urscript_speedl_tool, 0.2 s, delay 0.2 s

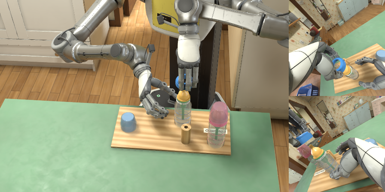R 43 1022 1015, 81 41 -43, -47 0 -88, 75, tips 11 5 134, 25 97 135, 6 96 135, -11 97 131. L 87 894 993, 0 100 0, 0 0 100, 49, tips 13 -18 134, 26 -83 136, 7 -85 136, -11 -77 132. Camera 1106, -3 70 72, 100 4 0

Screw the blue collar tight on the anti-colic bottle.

speedl(in_tool([0.000, 0.000, 0.000, 0.00, 0.00, 0.00]), a=5) # right
rq_move(70) # right
set_thumb([0.000, 0.000, 0.000]) # right
set_index([0.000, 0.000, 0.000]) # right
set_middle([0.000, 0.000, 0.000]) # right
set_ring([0.000, 0.000, 0.000]) # right
speedl(in_tool([0.000, -0.001, 0.009, 0.00, 0.00, 0.00]), a=5) # left
rq_move(169) # left
set_thumb([0.000, 0.000, 0.005]) # left
set_index([0.000, 0.000, 0.000]) # left
set_middle([0.000, 0.000, 0.000]) # left
set_ring([0.000, 0.000, 0.000]) # left
